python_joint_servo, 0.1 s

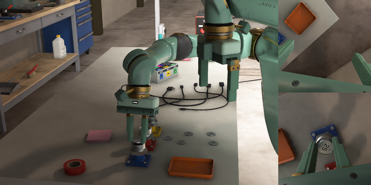R joints 108 9 -92 56 -114 95 -30, 664 -40 79, 14 16 -98, 74 -67 0, 29. L joints 137 30 -99 80 164 -129 97, 539 173 273, 0 0 -100, 0 100 0, 110. Torso joints 221. Camera 1031 935 582, -34 -88 -33, -93 37 -4
right.servo_j([1.883, 0.160, -1.597, 0.974, -1.991, 1.656, -0.522])
right.gripper.move(0.029)
left.servo_j([2.400, 0.520, -1.736, 1.391, 2.862, -2.250, 1.691])
left.gripper.move(0.110)
torso.move(0.221)

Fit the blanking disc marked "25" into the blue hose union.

right.servo_j([1.879, 0.178, -1.598, 1.003, -1.993, 1.654, -0.512])
right.gripper.move(0.024)
left.servo_j([2.401, 0.520, -1.736, 1.392, 2.862, -2.251, 1.692])
